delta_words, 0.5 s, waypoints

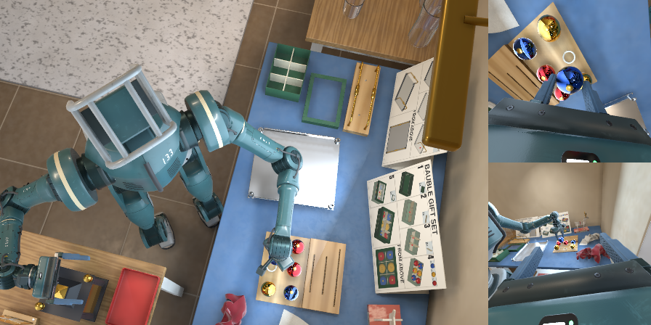R -463 1396 122, 100 7 -5, -4 -6 -100, 110. L 104 1664 220, 1 100 -1, -56 1 83, 51. Base. Camera 1802, 0 95 32, 100 0 0

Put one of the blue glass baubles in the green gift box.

R away 1 L right 88 up 7 away 150 ccw 33 close 2 B500500500
